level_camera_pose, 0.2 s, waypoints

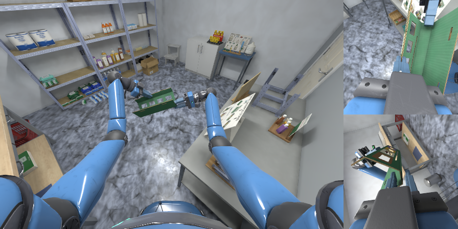R 23 501 547, -94 34 -7, 34 94 -6, 26. L -145 468 599, 68 69 25, 15 20 -97, 2. Base. Camera 1601, 0 74 68, 100 0 0
R506625387406534493534594494026 L464617400568569525515520403002 B500500500

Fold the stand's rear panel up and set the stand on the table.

L464617400568569525515520403000
